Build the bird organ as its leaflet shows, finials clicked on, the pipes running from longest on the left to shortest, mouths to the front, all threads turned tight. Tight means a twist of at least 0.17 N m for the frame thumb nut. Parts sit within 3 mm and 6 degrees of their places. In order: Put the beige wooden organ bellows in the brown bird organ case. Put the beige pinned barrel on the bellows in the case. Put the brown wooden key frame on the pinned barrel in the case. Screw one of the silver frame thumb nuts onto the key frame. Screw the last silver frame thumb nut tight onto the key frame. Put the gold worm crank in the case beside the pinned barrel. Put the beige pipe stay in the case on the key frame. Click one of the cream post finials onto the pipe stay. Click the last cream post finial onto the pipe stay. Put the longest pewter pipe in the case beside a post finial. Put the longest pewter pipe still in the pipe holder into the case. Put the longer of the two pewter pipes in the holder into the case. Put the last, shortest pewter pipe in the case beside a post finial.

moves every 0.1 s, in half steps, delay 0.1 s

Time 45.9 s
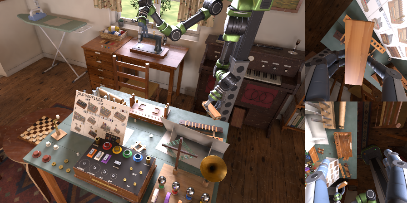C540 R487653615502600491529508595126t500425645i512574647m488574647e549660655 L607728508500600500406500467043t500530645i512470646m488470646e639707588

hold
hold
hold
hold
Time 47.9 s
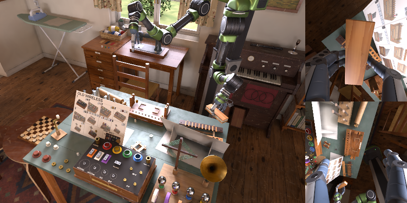C540 R474654577504599491508509599126t500425645i512574647m488574647e529660632 L615727498500600500415500448042t500531645i512471646m488471646e630707583

B549504577
B550508582
B548507576
R472514497 B545504567
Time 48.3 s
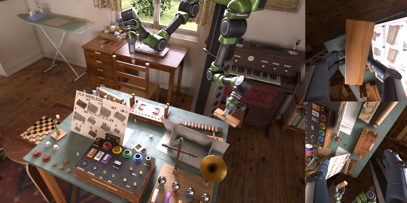C540 R474653528505600492482509598126t500425645i512574647m488574647e508660592 L630727488499600500431499428042t500531645i512471646m488471646e620707574

B540502559
B532501552
B524500542
B515501529
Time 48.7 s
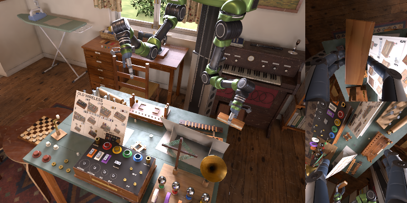C540 R473654500508599493469509595126t500425645i512574647m488574647e501660572 L634727482500600500442500419042t500531645i512471646m488471646e615707568

B505502514
hold
hold
hold
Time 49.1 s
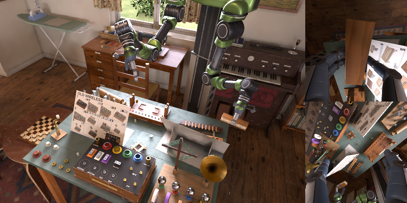C540 R478653494507600493465509593126t500425645i512574647m488574647e501660563 L638727483500600500445500417042t500531645i512471646m488471646e614707566

hold
hold
hold
hold
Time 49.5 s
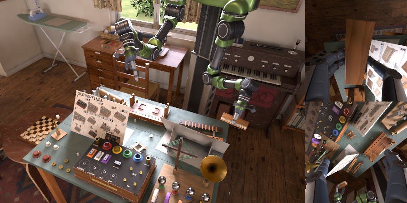C540 R478653494507599493465509593126t500425645i512574647m488574647e501660563 L638727483500600500445500416042t500531645i512471646m488471646e615707566

hold
hold
hold
hold
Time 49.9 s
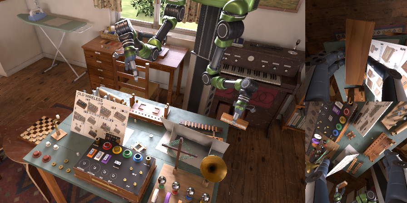C540 R478653494507599493465509593126t500425645i512574647m488574647e501660563 L638727483500600500445500416042t500531645i512471646m488471646e614707566

hold
L466502498505518497500
R499504496 L430502502510536494500
L389500509512562491500
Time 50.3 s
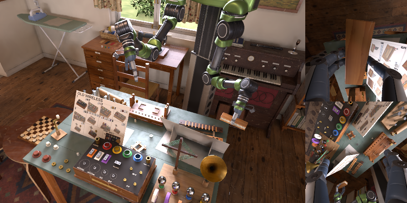C540 R478653494507600493465509593126t500425645i512574647m488574647e501660563 L633727483502600502438503421042t500531645i512471646m488471646e615707566

L365502515513578489500
L351504522508592485500
L346508527504600484500
L351512532497606485500
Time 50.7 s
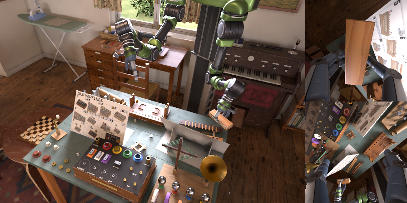C540 R478653494507600493465509593126t500425645i512574647m488574647e501660563 L613727486511599504412512454042t500531645i512471646m488471646e619707566

L358516536493610486500
L365520540491610488500
L372522544488610489500
L378526545485610492500
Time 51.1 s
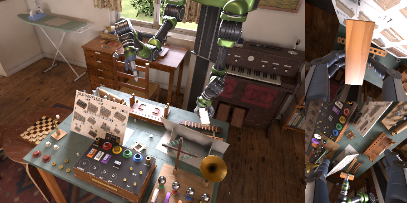C540 R478653494507600493465509593126t500425645i512574647m488574647e501660563 L589729492520598490403521515042t500531645i512471646m488471646e625707565

L384530547483610494500
L390532548481610495500
L396534549481610495500
L400536550480610497500
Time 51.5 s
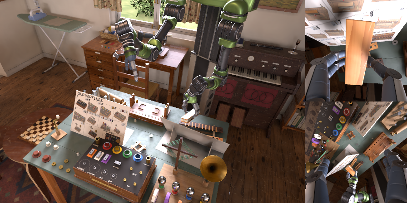C540 R478653494507600493465509593126t500425645i512574647m488574647e501660563 L569733500511594469432530567042t500531645i512471646m488471646e629707563

L404538549480610497500
L408536550480610497500
L412536551480610497500
L416534552480610497500
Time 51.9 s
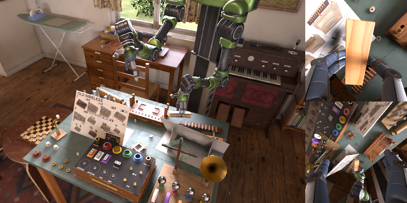C540 R478653494507600493465509593126t500425645i512574647m488574647e501660563 L552739509489589457487542590042t500531645i512471646m488471646e630707560

L418534552481610495500
L422532553479608495500
L424532554479608495500
L427528555479608495500
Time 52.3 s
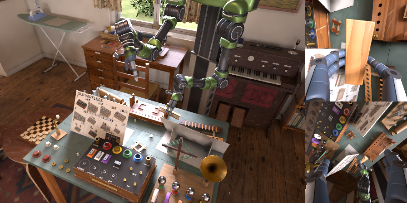C540 R478653494507600493465509593126t500425645i512574647m488574647e501660563 L538744519464585461543552574042t500531645i512471646m488471646e629707557

L431526558479610493500
L435524559478610491500
L436524561478608489500t500481495i500515496m500515496
L440524562478608487500
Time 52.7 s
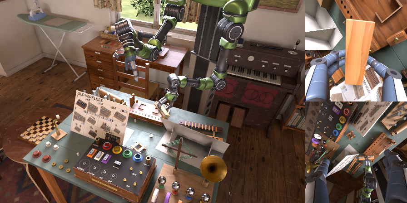C540 R478653494507600493465509593126t500425645i512574647m488574647e501660563 L525748529448583479579556525042t500531645i512471646m488471646e624708554

L444524563478608487500
L448524562477608484500
L454526563476608482500
L457526562474606479500
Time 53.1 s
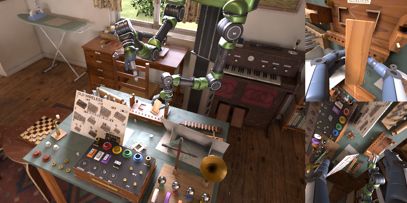C540 R478653494507600493465509593126t500425645i512574647m488574647e501660563 L515753542450587504578546458042t500531645i512471646m488471646e614708552

L461528563474606479500
L463532559473604477500
L466534556471604477500
L469536554469604474500
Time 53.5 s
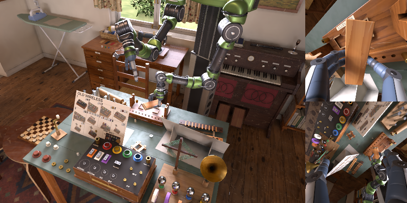C540 R478653494507600493465509593126t500425645i512574647m488574647e501660563 L509757552466593514547530417042t500531645i512471646m488471646e607707553

L472538551469602474500
L472540547467600474500
L476540542469594474500
L480540532474576479500
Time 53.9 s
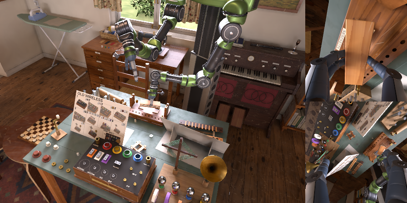C540 R478653494507600493465509593126t500425645i512574647m488574647e501660563 L505763561489599509493509401042t500531645i512471646m488471646e598705556

L486538523481554485500
L493540511490530491500
L497538503
L500528498
